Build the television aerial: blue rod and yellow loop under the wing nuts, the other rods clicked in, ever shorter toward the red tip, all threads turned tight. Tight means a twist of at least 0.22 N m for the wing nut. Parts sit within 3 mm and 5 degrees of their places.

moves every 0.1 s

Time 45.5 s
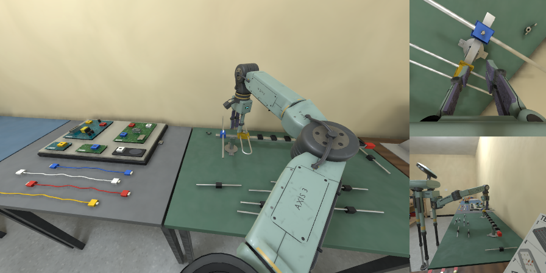C537 R542592391499600500461500592035e565551306

R515500511501492500500
R518500505501492500500
R518500497500492499500
R516500491500492499500
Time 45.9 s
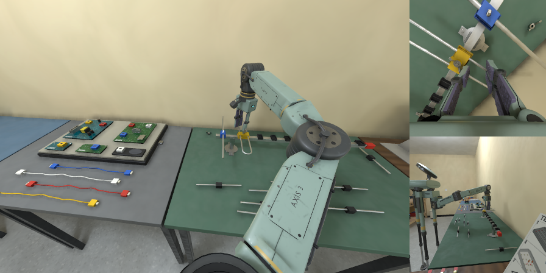C537 R549593393500600500450500587034e565552307

R511500485500492500500
R504500480500491500500
R496500479500491500500
R488500481500492500500
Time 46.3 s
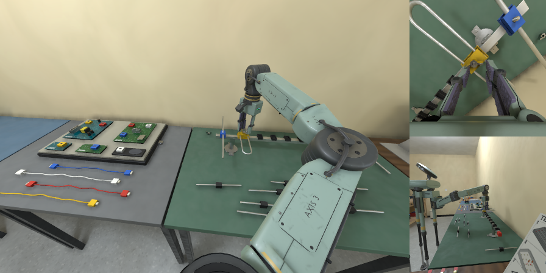C537 R551593386500600501439500579035e572552300

R483500487499492500500
R482500492499492500500
R494500497
R508501501500499501493
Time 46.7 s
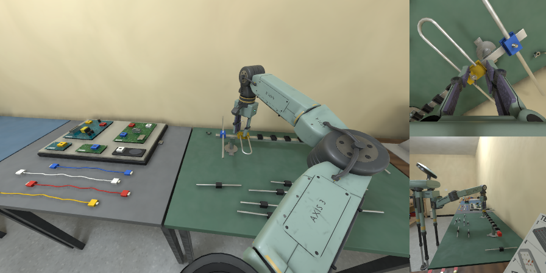C537 R545593382501600500432500573035e573551298

R513501503
R511501504
hold
R502500501
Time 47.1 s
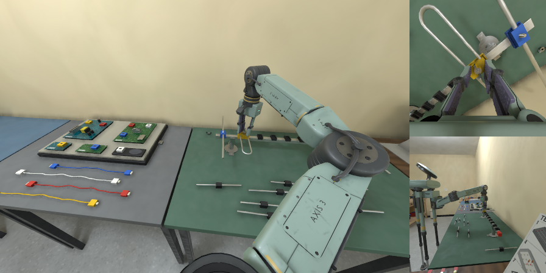C537 R550593383500600500431500573028e573552298

hold
R500500500500500500472
hold
hold
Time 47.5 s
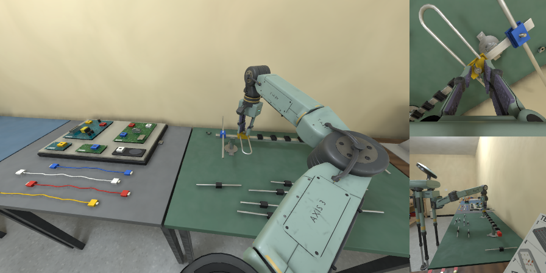C537 R550593383500600500431500573023e573552298

hold
hold
hold
hold
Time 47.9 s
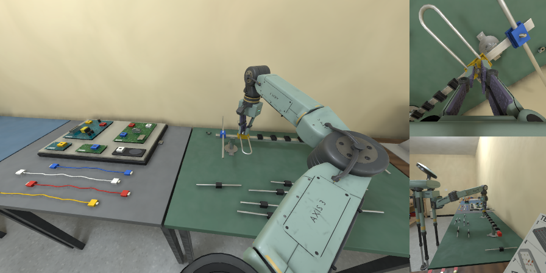C537 R550593383500600500431500573013e573552298

hold
R500499500500511500500
R500499500500531500500
R500499500500545500500
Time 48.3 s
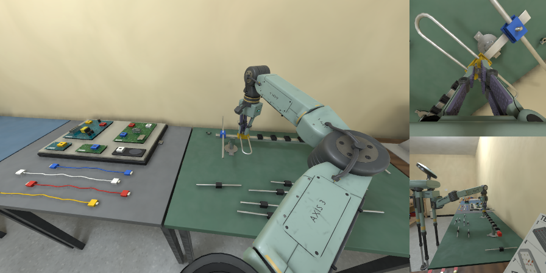C537 R550593383500600500442500581012e573551298

R500499500500549500500
R500499500500550500500
R500499500500550499500
R500499500500550499500
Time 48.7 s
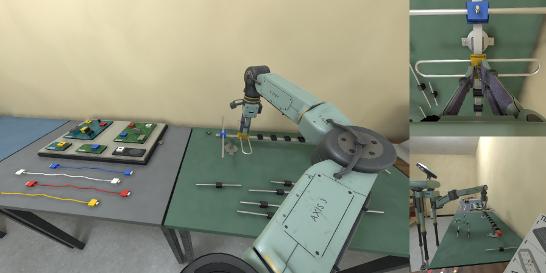C537 R550593383500600500521500598012e572548297

R500499500500550500500
R500499500500551500500
R500499500500550499500
R500499500500539499500
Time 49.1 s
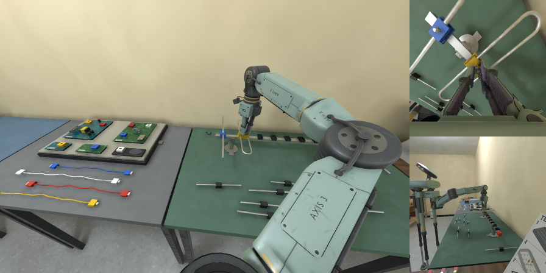C537 R549593383499600500581501559012e571545296

R500499500500521499500
hold
hold
hold
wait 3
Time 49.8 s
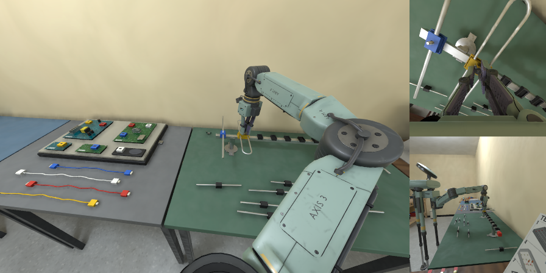C537 R549593383499600500590501544012e571544296

hold
R500498500501502499515
hold
R500499499
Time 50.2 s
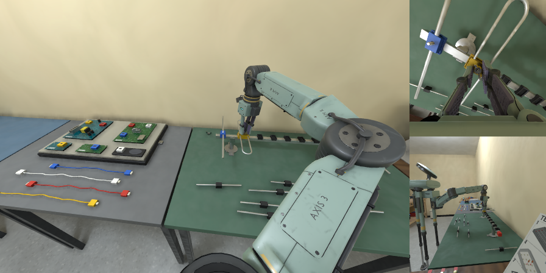C537 R549593383500600500590500543023e571544296

hold
R500501500
hold
R499493500500500500510
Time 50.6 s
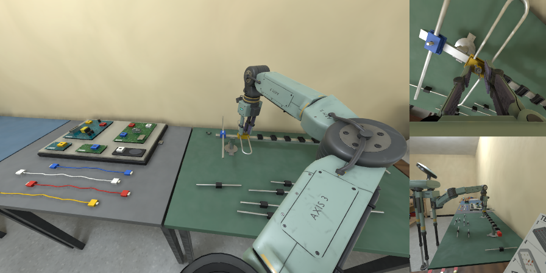C537 R549593383500600500590500543028e571544295

R499481501
R492473506500496500500
R480476516500489500500
R471485524500485500500
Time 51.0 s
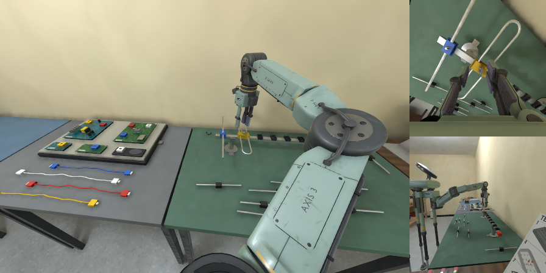C537 R544582387500600500585500552038e566541300

R466496528500484500500
R465504529500483499500
R465509528500483499500
R465513528500484500500
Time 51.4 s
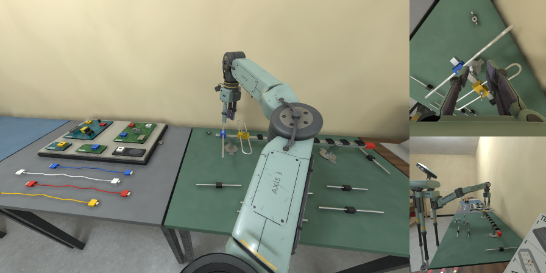C537 R530584398500600500572500570038e552544313

R467516528501484500500
R468519527501483500500
R467521526501483500500
R469524525501483500500
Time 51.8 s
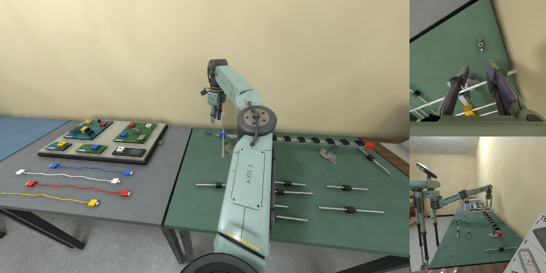C537 R514593411500600500549500587038e536551324

R473528524501483500500
R479530518501487500500
R487531511500492499500
R496522505500496500500
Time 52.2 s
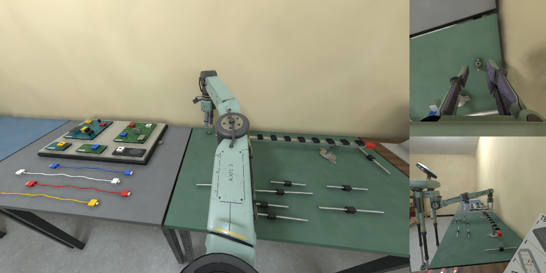C537 R506606417500600499534501594038e523559330

R499509502501499500500
hold
R500499500
hold
hold
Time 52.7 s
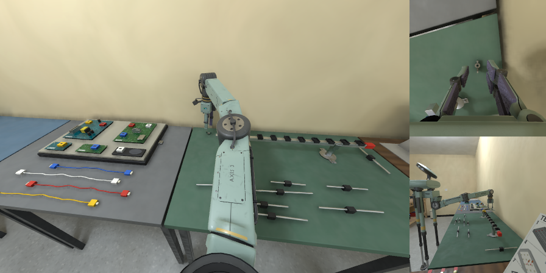C537 R506607418500600500533500594038e523560330

hold
hold
R500501500
hold
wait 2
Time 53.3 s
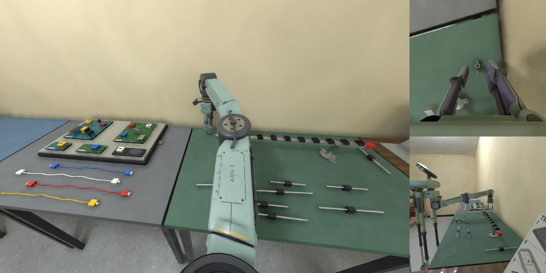C537 R506607418500600500534500594038e524560330

R503508499500500500489
R505516497
R505523497
R503524498
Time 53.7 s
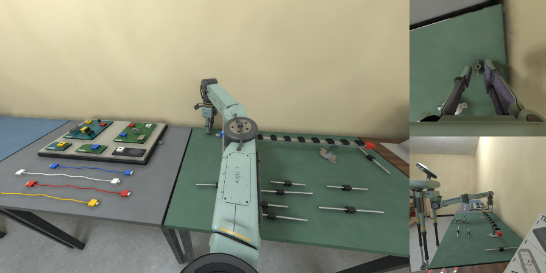C537 R508613417500600500533500594027e529562330

R501520499
R500513500
R500506500
hold
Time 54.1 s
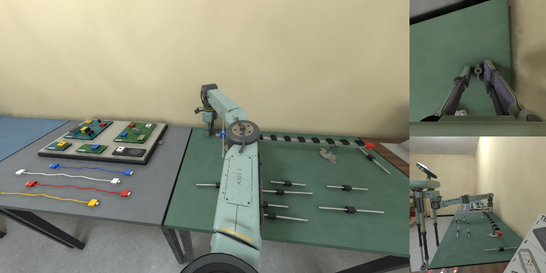C537 R508619417500600500534500594027e531565329

hold
R500500500
hold
hold
R500500500500500500474
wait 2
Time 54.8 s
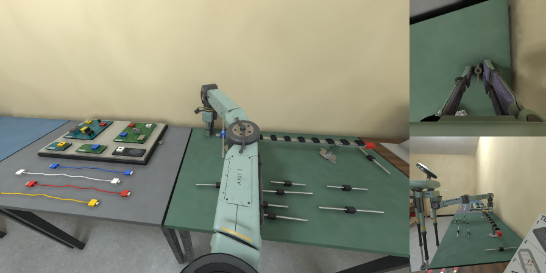C537 R508619417500600500534500594023e531565329

hold
hold
hold
hold
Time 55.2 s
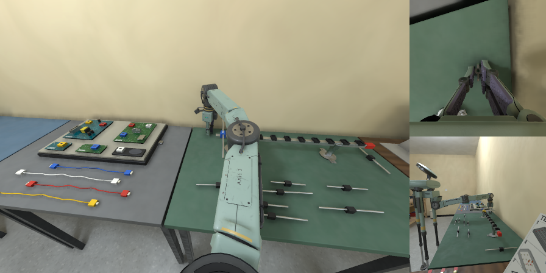C537 R508619417500600500534500594013e531565329

hold
R500492500
R501478499
R504465493500499500500
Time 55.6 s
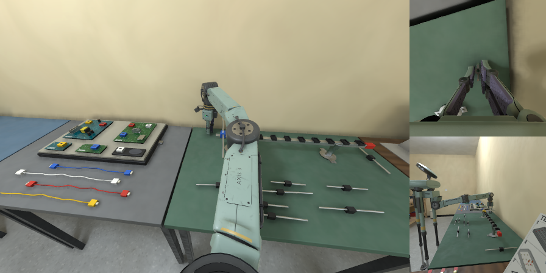C537 R508615416500600500534500594012e530563329

R509456485500498500500
R515456478500497500500
R519458472499497501500
R520463468499497501500
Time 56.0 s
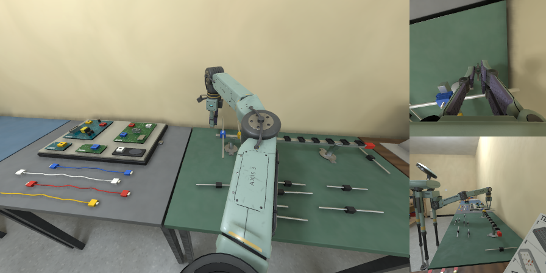C537 R514597408500600501530499595012e541553323

R523466464499497500500
R524472462499497500500
R526478460499497500500
R523490465499497500500
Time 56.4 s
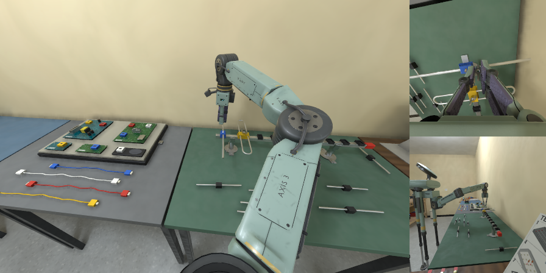C537 R524584392500600501525499597012e557544309

R517508475
R509515486499499501500
R503510494
R500502499
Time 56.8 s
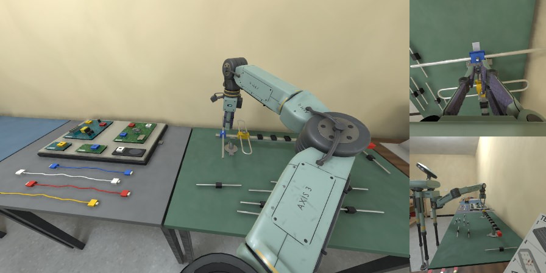C537 R529587384500600500523500597012e565545303

hold
hold
hold
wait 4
R492504501
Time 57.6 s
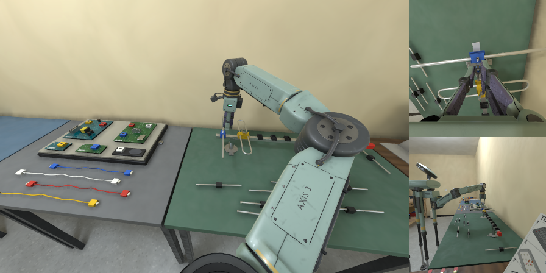C537 R529587384500600500524500597012e565545303

R486507503
R489506502
R496503501
R500503500
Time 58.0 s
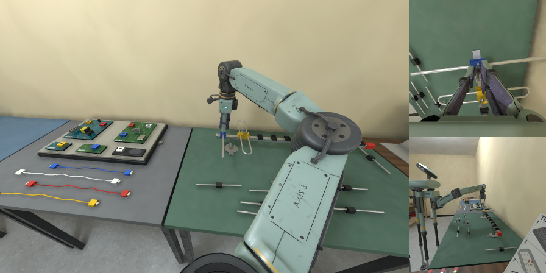C537 R525590385500600500523500597012e563545305

R500505500
R500505500
R501505500
R501504500
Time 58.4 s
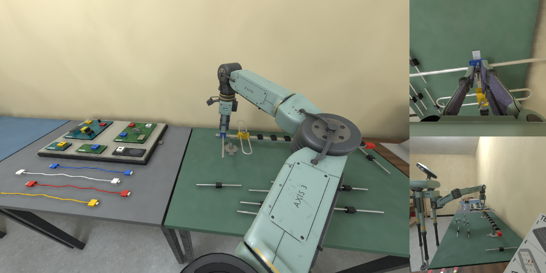C537 R525592385500600500523500597012e564546305

R500503500
hold
R501503500500503500500
R500503500500519500500
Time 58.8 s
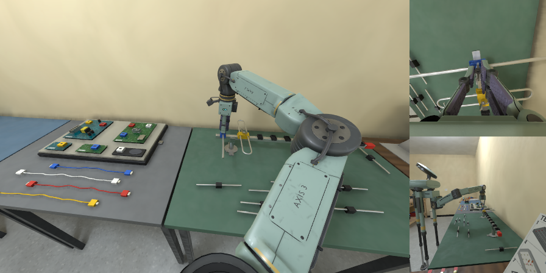C537 R525592385499600500529500596012e564547305

R500503500500537500500
R500503500500545500500
R500503500499543500500e500501501
R500502500499527500500
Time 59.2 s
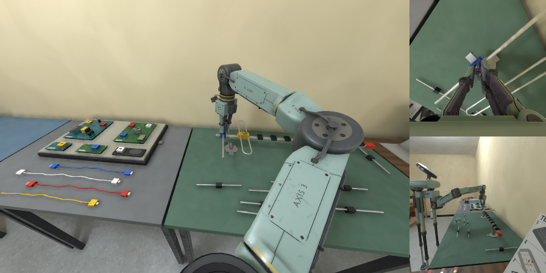C537 R525592385500600500578500563012e563545304

R500502500500510500500
hold
hold
R501502500499500500522
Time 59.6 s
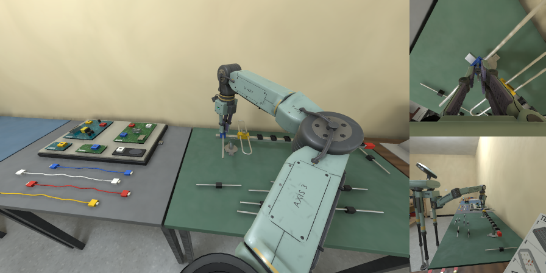C537 R525592385500600500580500560013e564545304

hold
R500502500
hold
hold
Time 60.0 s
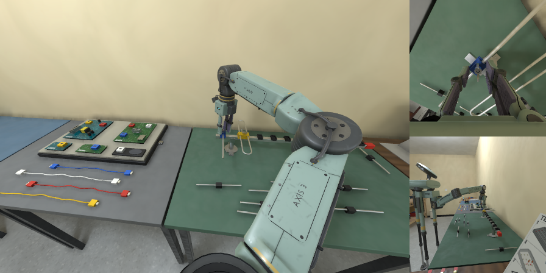C537 R525593385500600500580500560035e563545305

hold
hold
R501498501
R501497504
R498498511501497500500
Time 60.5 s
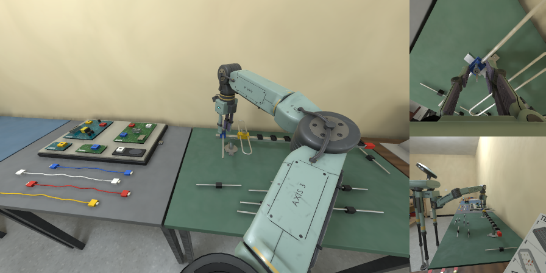C537 R525592386500600500580500560035e563545305

R496500518500493500500
R499501520500492500500
R505501518500492500500
R512500512501492499500
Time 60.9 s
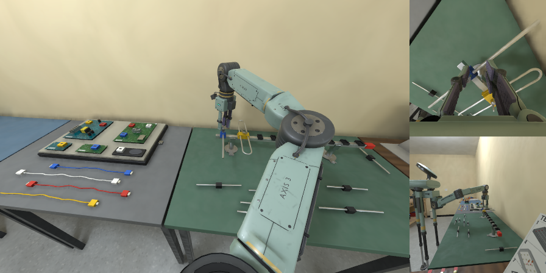C537 R526592394499600500572501569035e557547311

R517500507501492499500
R519500500500492500500
R518500493500492500500
R513500486500491500500
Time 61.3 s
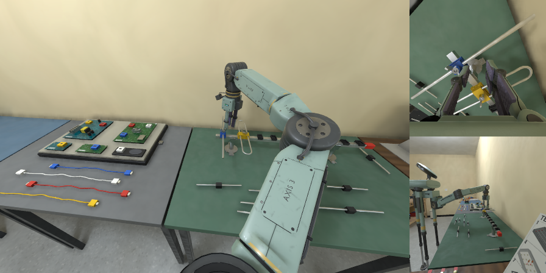C537 R533592393500600500563500578035e560548310

R507500482500491500500
R498500482500492500500
R491500484500492500500
R484500489500492500500
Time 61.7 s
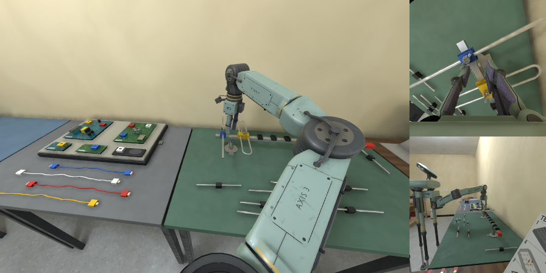C537 R532592386500600501553499585034e565548304

R479500494499491500500
R478500502499491500500
R480500509500492500500
R483500514500492501500
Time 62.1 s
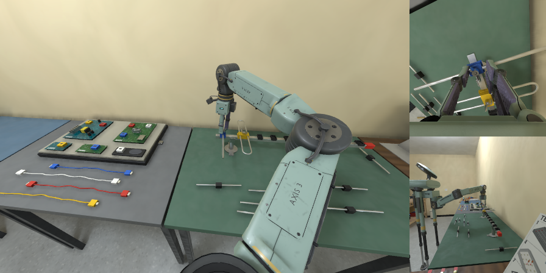C537 R524592387500600500543500591035e562548307

R490500518500492500500
R498501520500492500500
R505501518500492500500
R512500514501492500500
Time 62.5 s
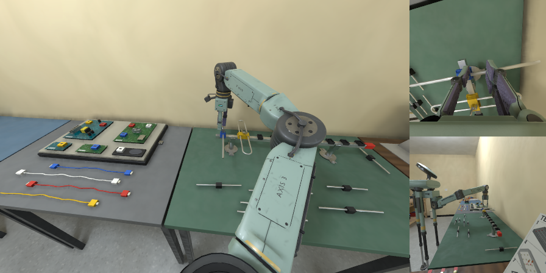C537 R522592395500600499531501595035e556550313

R517500507501492500500
R519500500500492500500
R519500494500492500500
R514500488500491500500
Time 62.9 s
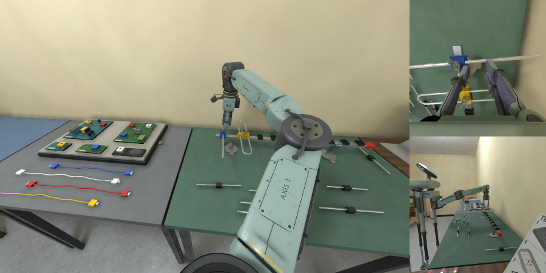C537 R530592395499600500518500598034e558550312

R506500483500491500500
R498500481500492499500
R492500482500492499500
R485500487500492500500
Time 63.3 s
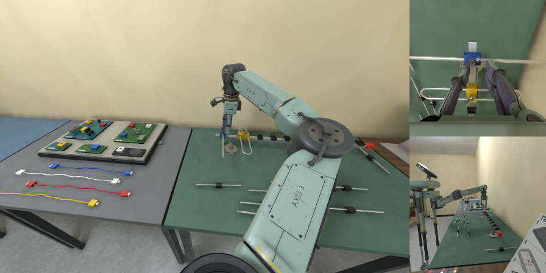C537 R529592387500600500505499600035e564550307

R480500493500492501500
R478500499499492501500
R477500505499491500500
R482500512500491500500
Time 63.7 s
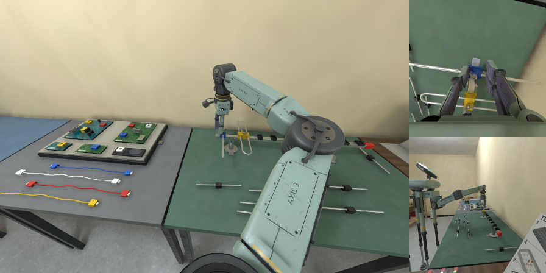C537 R520592388500600500492500600035e561550309

R490500517500492500500
R498500519500492500500
R504500518500492500500
R512501513500492500500
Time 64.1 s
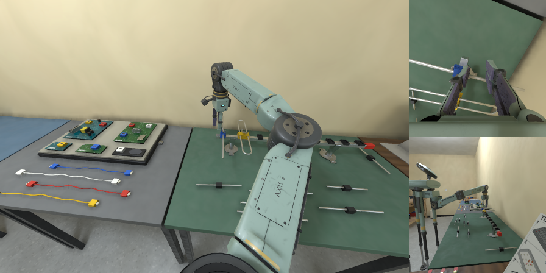C537 R519592395500600499479501598035e555551314

R517501508501492500500
R520500502501492500500
R518500495500492500500
R513500487500492500500
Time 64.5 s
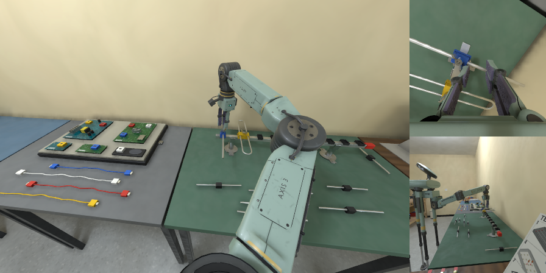C537 R527592395500600500468500595034e557552313

R508500482500492500500
R500500481500492500500
R494500482500492500500
R494500489500495500500
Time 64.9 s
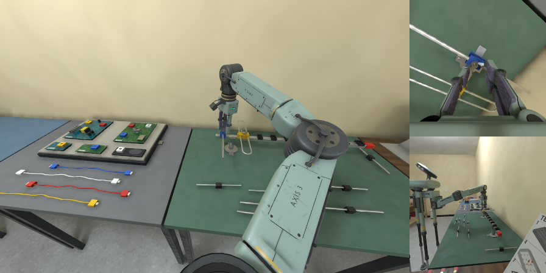C537 R527593387500600500457500590035e564552308

R497500496
hold
hold
R490500496499496500500
